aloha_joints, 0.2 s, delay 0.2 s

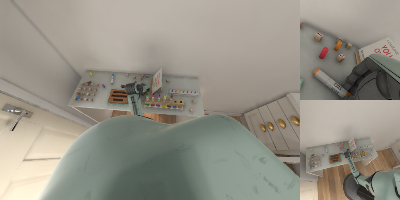R joints 21 3 121 -24 -94 34, 494 -231 19, 1 0 -100, 45 -90 0, 9, tips 20 42 149, 30 70 150, 8 69 149, -13 49 72. Torso joints 628. Base. Head -33 62. Camera 83 -35 739, 39 -26 -88, -54 -84 0
[0.364, 0.056, 2.109, -0.419, -1.647, 0.602, 0.07, 0.020, 0.042, 0.149, 0.030, 0.070, 0.150, 0.008, 0.069, 0.149, -0.013, 0.049, 0.072, 0.628, 0.000, 0.000, 0.000, -0.576, 1.084]

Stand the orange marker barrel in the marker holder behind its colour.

[0.357, 0.066, 2.143, -0.439, -1.665, 0.555, 0.00, 0.022, 0.064, 0.141, 0.028, 0.058, 0.145, 0.007, 0.059, 0.144, -0.013, 0.050, 0.069, 0.628, 0.000, 0.000, 0.000, -0.575, 1.084]
